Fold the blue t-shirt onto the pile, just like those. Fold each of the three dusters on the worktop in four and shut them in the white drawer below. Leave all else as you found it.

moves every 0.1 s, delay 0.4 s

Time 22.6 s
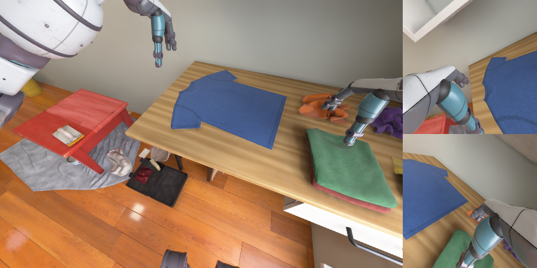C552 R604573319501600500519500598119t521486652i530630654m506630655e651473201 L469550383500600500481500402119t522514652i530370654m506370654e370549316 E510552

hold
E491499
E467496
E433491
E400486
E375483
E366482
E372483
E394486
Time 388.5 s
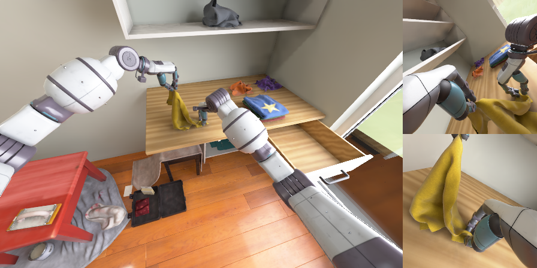C546 R504632405493600503481496598005t522543653i530571655m506566655e583619296 L465583418518592534423535447000t523459652i531441654m507443652e369569300 E500546

Rt500503499m500499499
R501504500t501514496i500491497m500495498
Rt502525491i499483493m501491496
Rt503533486i498479490m501489494
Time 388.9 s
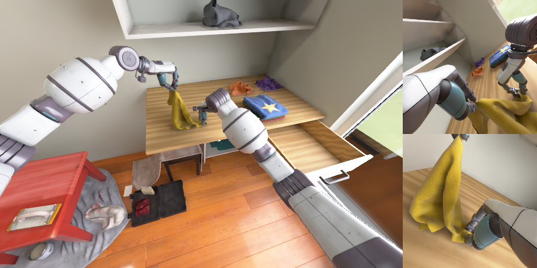C546 R504632406493600503481495598000t521545654i530566655m506562655e583619296 L465583418518592534423535447000t523459652i531441654m507443652e369569300 E500546

hold
R501503500
Rt502531487i494481491
Ri493482492
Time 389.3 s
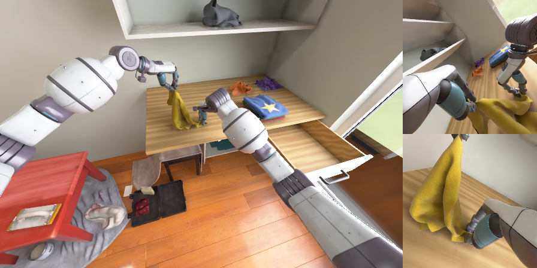C546 R504632406493600503481495598000t522547654i531564655m506561655e583619296 L465583418518592534423535447000t523459652i531441654m507443652e369569300 E500546

R500503499
hold
Ri490484492
R501504500
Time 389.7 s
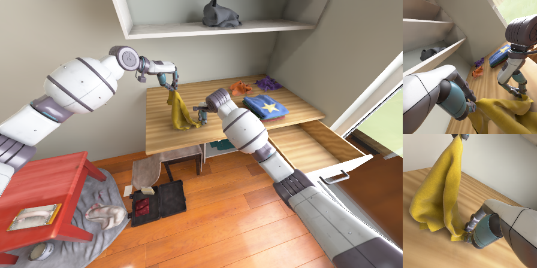C546 R504632405493600503481496598000t523548653i534563655m505559653e583619295 L465583418518592534423535447000t523459652i531441654m507443652e369569300 E500546

Ri493482491
Ri499478490m502492496
hold
R501504499
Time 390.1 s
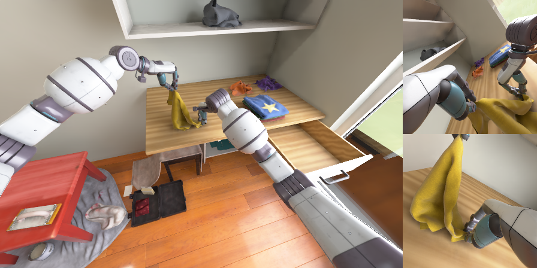C546 R504632405493600503481496598000t522550653i532564655m505559653e583619295 L465583418518592534423535447000t523459652i531441654m507443652e369569300 E500546

hold
R501503499
hold
R501504500
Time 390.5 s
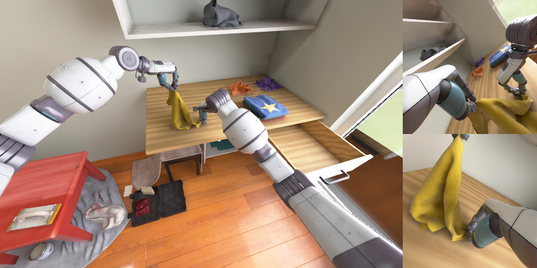C546 R504632405492600503481495598000t521550653i527566655m506560654e583619295 L465583418518592534423535447000t523459652i531441654m507443652e369569300 E500546

hold
hold
hold
hold
